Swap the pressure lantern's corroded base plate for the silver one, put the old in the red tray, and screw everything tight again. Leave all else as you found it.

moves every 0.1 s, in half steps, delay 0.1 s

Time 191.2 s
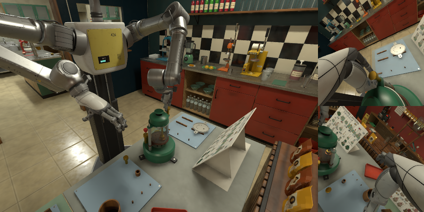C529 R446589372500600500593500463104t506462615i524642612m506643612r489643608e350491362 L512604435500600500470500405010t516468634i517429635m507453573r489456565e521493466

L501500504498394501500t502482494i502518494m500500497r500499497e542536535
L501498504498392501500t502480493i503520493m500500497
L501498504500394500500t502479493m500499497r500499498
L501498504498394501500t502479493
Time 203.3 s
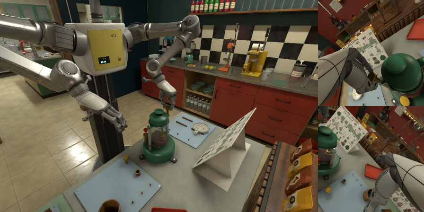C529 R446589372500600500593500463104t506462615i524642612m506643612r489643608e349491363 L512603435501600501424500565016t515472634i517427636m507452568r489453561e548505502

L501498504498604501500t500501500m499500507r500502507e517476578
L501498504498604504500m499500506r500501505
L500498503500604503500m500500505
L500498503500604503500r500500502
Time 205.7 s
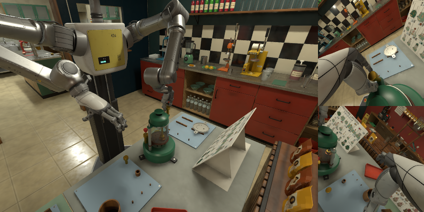C529 R446589372500600500593500463104t506462615i524642612m506643612r489643608e349491363 L512603435500600500442500419020t514475634i516423636m507453580r489456571e520490466

hold
Li500502500
Lt501496501i500506500
hold
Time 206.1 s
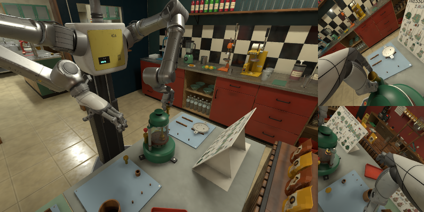C529 R446589372500600500593500463104t506462615i524642612m506643612r489643608e349491363 L512603435500600500440500420020t514475634i516423636m507453580r489456571e520490466

Lt501495500i500506500
Lt501494500
Lt501494499i500502499
Lt500500499i500504499
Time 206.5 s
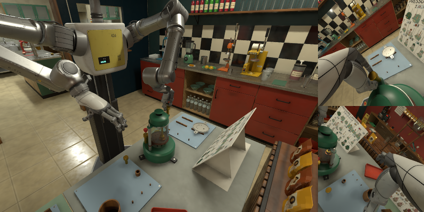C529 R446589372500600500593500463104t506462615i524642612m506643612r489643608e349491363 L512603435500600500440500420013t515470635i516428636m507453580r489456571e520490466

Lt500493498i501511497m500500499
Lt501485496i503519495m500500497r500500497
Lt502477493i504525492m500500496
L498498501500498500500t502478493r500500497
L498498501500482500500t502478493m500500497r500500497
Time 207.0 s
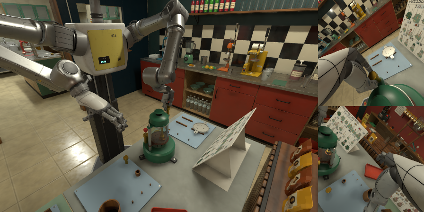C529 R446589372500600500593500463104t506462615i524642612m506643612r489643608e349491363 L512603435500600500440500420010t515468634i517430636m507453577r489456569e520490466

L498498501500460500500t502478493m500500497r500500497
L500498503500432500500t502478492i504524491m500500497r500500497
L500498503498408501500t502478492m500500497r500499497e529534518
L500498503498396501500t502478492m500500497r500499497
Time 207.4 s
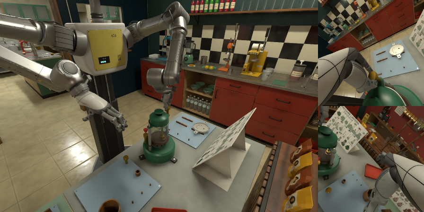C529 R446589372500600500593500463104t506462615i524642612m506643612r489643608e349491363 L512603435501600500466501406010t516468634i516430636m507453574r489456565e522494467

L500496503498394501500t502478493m500500497r500499497
L500496503498394501500t502478493m500500497
L500496503498394501500t502478493m500499497r500499498
L500498503498394501500t502478493i504523492
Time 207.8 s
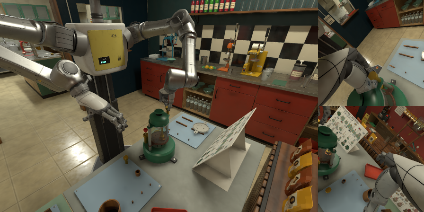C529 R446589372500600500593500463104t506462615i524642612m506643612r489643608e349491363 L512603435501600500544500410010t515468634i516431635m507453570r489455562e532501475

L500498503498394501500t502477493m500499499r500498499e550506575
L500496503498392501500t502477493
L500496503497394502500t502477493
L500496503496394501500t502477492
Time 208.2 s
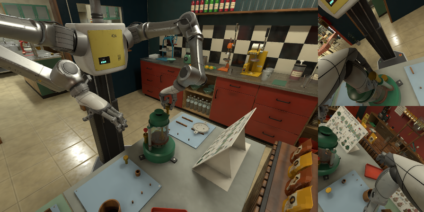C529 R446589372500600500593500463104t506462615i524642612m506643612r489643608e349491363 L512603435501600501595499470011t515469634i517431635m507452568r489453560e542502491

L499496506497392500500t502476492
L498496504497394502500t502476492
L498496504497394502500t502477492
L498496504497394500500t502477492
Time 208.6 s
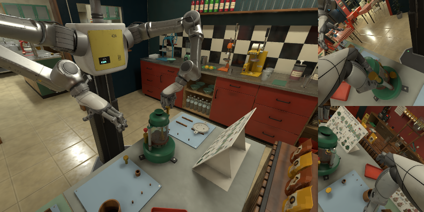C529 R446589372500600500593500463104t506462615i524642612m506643612r489643608e349491363 L513603435501600501588499548011t515469634i517432635m507452568r489453560e550499510

L498496504497392500500t502476492
L495494504497392500500t502476492
L495494504497394500500t502476492e497496490
L497496502497394500500t502477492e507534492
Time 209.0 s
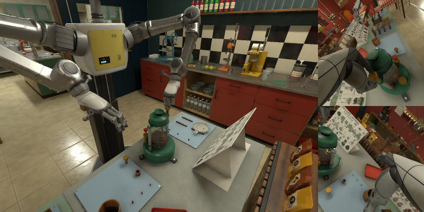C529 R446589373500600500593500463104t506462615i524642612m506643612r489643608e349491363 L513603435500600501525500597011t515469634i517431635m507452568r489453560e550493515

L498498504499394498500t502477492
L498498507500394497500t502477492
L495498504500396497500t502477492
L494496502500396497500t502477492e470528409
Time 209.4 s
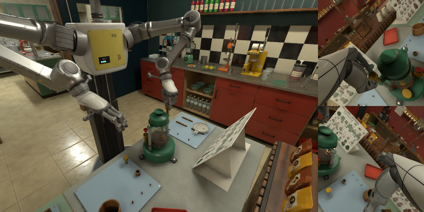C529 R446589373500600500593500463104t506462615i524642612m506643612r489643608e349491363 L513603435498600500447499585011t515469634i517431636m507452568r489453560e550500509

L495496504502394496500t502477492
L495496504502394496500t502477493e459522411
L495496504502398496500t502477493
L495494504502432496500t502477493
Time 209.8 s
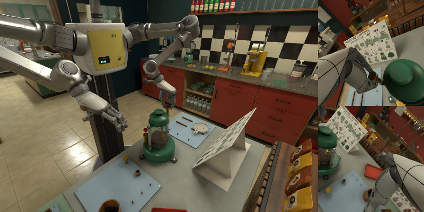C529 R446589372500600500593500463104t506462615i524642612m506643612r489643608e349491363 L513603435499600499402499520011t515469634i517431636m507452568r489453560e544506492

L495496504502474499500t502477492
L498498504502494499500t502477492
Lt502477492
Lt502477492
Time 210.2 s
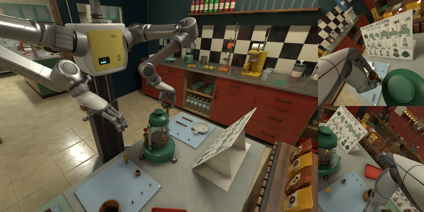C529 R446589372500600500593500463104t506462615i524642612m506643612r489643608e349491363 L512602436500600500401500489011t515469634i517431636m507452568r489453560e541508487

Lt502477493
Lt502477492
Rt500503502i500497503m500497503r500497503 L500492503t502479493i503521492
Rt501507505i500494506m500494506r500493506 L500476503t502480494i503520493
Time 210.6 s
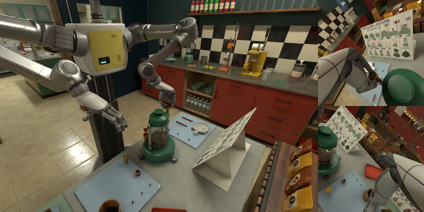C529 R446589372500600500593500463104t506462615i524642612m506643612r489643608e349491363 L512602435501600500401501489011t515469634i517431636m507452568r489453560e540508486

R505498509500502500500t501509509i500491509m500491509r500490509 L500456503t502481494i503519494e499468506
R518498524500504500500t501511509i500489509m500489509r500489510 L500438503t501481494e500450510
R537498538500506500500t500503504i500490509r500490508 L501424504500502500500t501482494i503518494e501442517
R556498556498510501500t500504502i501495504m500495504r500495504 L503416510500506500500t501482495e505438529
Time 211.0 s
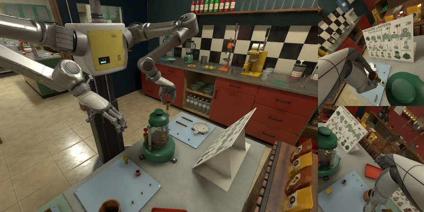C529 R447589374500600501592500461104t507471624i524633620m506633621r489634617e352491362 L512594435501600500401501489011t515468634i516431636m507452568r489453560e540501488

R568500569500512503500i501496503m500497503r500497502 L509438518501514502500t501482495e508454537
R575500574501514502500i500498501 L517496532501524502500t501482495
R576500575501514502500 L520550543500532500500t502482495
R576500575500512503500t500501500e642504504 L520578545500536500500t502482495i503517495
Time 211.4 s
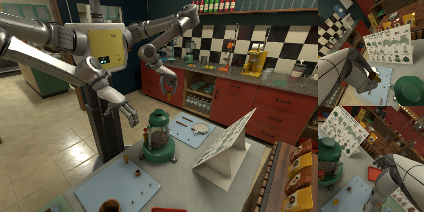C529 R461589387499600501588502453104t507475626i525627626m506628626r489628622e375493357 L514583439500600500400500500011t515469634i516431635m507452568r489453560e543493496

R575500574498512501500t499500500i500498501m500498501e641500515 L517590545500534500500t502482495
R573498575500514500500i501500500m500499500e632504524 L516596543498534501500t502482495
R573498575501514502500i500501500e627504533 L515598542498532501500t501482495e529590561
R572498573501512502500i500501500m500501500e624502546 L516598541498532501500t501482495e524594564
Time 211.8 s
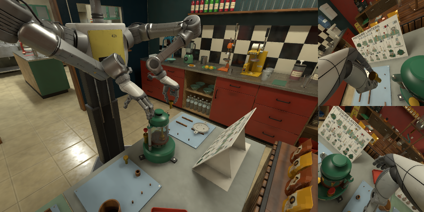C529 R478590403497600502583503444104t507475627i525625626m506626627r489627622e405494360 L519602448500600501404500526011t515469634i517431636m507452568r489453560e549506505

R572500573500512500500t500500499e616504552 L517598542497532500500t501482495i502518494e517588571
R573502572500514500500e610508557 L516598541497532500500t501483495e513586576
R562518564501512502500e592522553 L516598541498532501500t501483495
R536552540500506500500e563550532 L516598541498532501500t502482495e499574574
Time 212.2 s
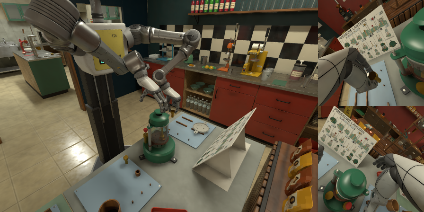C529 R495590419496600503576505435104t507476626i525627626m506627627r489627622e431495371 L522624456500600500413500549011t515469634i516431636m507452568r489453560e553526520

R514576515t500499500e537570515 L511598534498528501500t502482495e493576566
R501576502e518568504 L508598524499520498500t502482495e489568539
R495564496e508558501 L501592512499512498500t501482495e486562511
R493546498 L496576505t501482495e486552498
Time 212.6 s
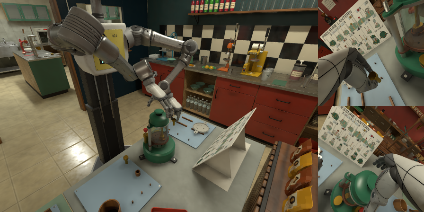C529 R501604425496600503574505433104t507476626i525626626m506627627r489627622e441507376 L526645463500600501424500565011t515469634i516431636m507452568r489453560e552541532

R496526501 L497554502t501482495e488540497
L498534504498500501500t501482495e492526499
R496500501 L497518502t501482495e495514496
L496508501t501482495
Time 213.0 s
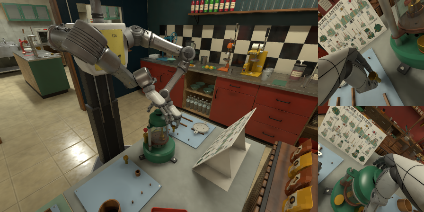C529 R500611424496600503575505434104t507475626i525626626m506627627r489627622e442513376 L526658464500600500426500567011t515469634i516431636m507452568r489453560e549550531

Lt501482495
Lt501482495
Lt501482495
Lt501482495
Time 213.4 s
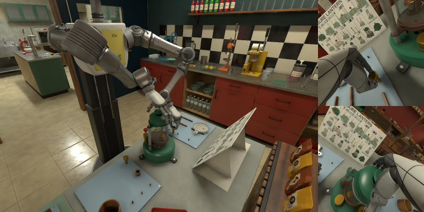C529 R500611424496600503575505434104t507475626i525626626m506627627r489627622e442513376 L526660464500600500426500567011t515469634i516431636m507452568r489453560e549551531

Lt501482495
R496498498 L499496498t501482495
L498496497t501482495
Lt501482495
Lt501482495
Lt501482495
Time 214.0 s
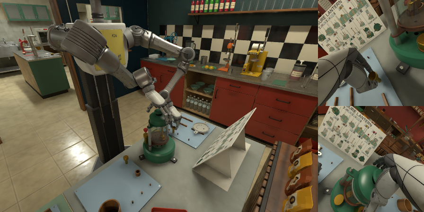C529 R500611424496600503575505434104t507475626i525626626m506627627r489627622e442513376 L526660463500600500426500567011t515469634i516431636m507452568r489453560e549551531

Rt500499500i501497502m500497503r499497503 Lt501482495
Rt501508504i501494503m500495503r499493503 Lt501482495
Rt502513506i503492503m501492502r499493503 Lt501482495
Rt501507503i504492503m502493502r499492503 Lt501482495
Rt501510504i504492503m502492502r497492502 Lt501482495
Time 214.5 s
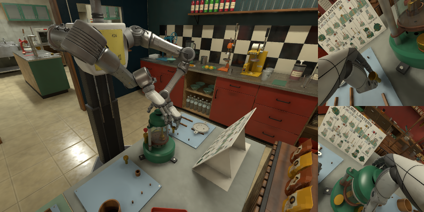C529 R500611424496600503575505434104t508484630i527619629m507621629r488621625e442513376 L526660463500600500426500567011t515469634i516431636m507452568r489453560e549551531

Rt502515504i503492502m499492501r496492502 Lt501482495
Ri502492502m497492501r496492502 Lt501482495
Rt503519504i500492502m497497503r497492502 Lt501482495
Rt503519502i499492501m499497502r497492501 Lt501482495
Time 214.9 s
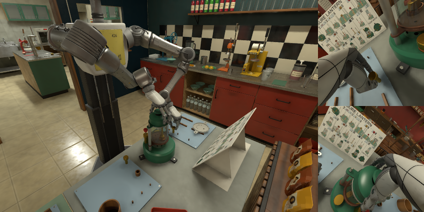C529 R500611424496600503575505434100t510497634i531611632m507615631r484612628e442513376 L526660463500600500426500567011t515469634i516431636m507452568r489453560e549551531

R494500499500502500500t503519501i499492501m500494501r497492501 Lt501482495
R496500498t503518502m501492501r497492501 Lt501482495
Rt502516501i498492502m501491501r498492501 Lt501482495
Rr499492501 Lt501482495
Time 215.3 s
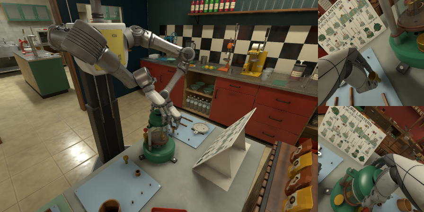C529 R500611424496600503574505433096t510500635i532608632m507615632r479608629e442513376 L526660463500600500426500567011t515469634i516431636m507452568r489453560e549551531

Rm500492501r501494501 Lt501485496i503515496
R496486501 Lt500494499i501506499
R496470501i498493501r502496501 Lt500501500i499500500
R496454501 Li499500500
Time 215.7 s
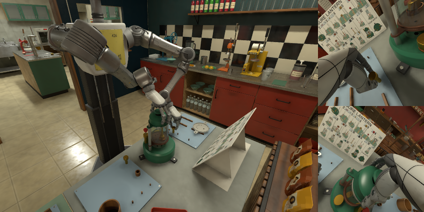C529 R500610424496600503574505433095t510500635i531608633m507615632r477607629e442512376 L526660463500600500426500567012t515469634i517430636m507452568r489453560e549551531

R494446499e492458499 Li500499500
R482442486e477450490 L498496501t500500499
R466444468e455450474 L498494501t500502500i500498500
R447464448e434466460 L497478500t499506500i500494499m500500502r500501502
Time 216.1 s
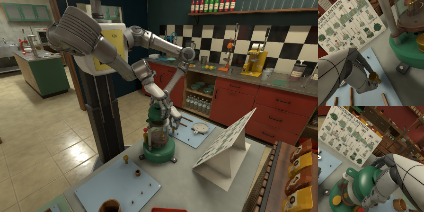C529 R499600423496600503574505433095t510500635i531608633m507615632r477607629e438503374 L526659463500600500426500567014t515471634i516428636m507452568r489453560e549551531

R432488431e418482452 L496460498t499508500i500491499r500503506
R424502425 L498434501t499506500i500493500m500502508r500503507
R424504425 L505412506i500497500m500502508r500502507e520434520
R425504426 L515404519m500501508r500501505e520418530
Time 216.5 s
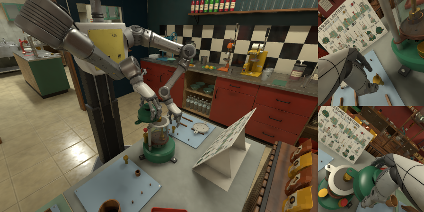C529 R484596407497600504574505433095t510500635i531608633m507615632r477607629e415499362 L526648464500600500426500567025t514478634i516420636m507453573r489456566e552540534

R427506428 L526404530m500499505e516412543
R435526439 L531404534r500500502e509420564
R445556449 L532404536e499434581
R458578459 L532404536t500499500e494428580
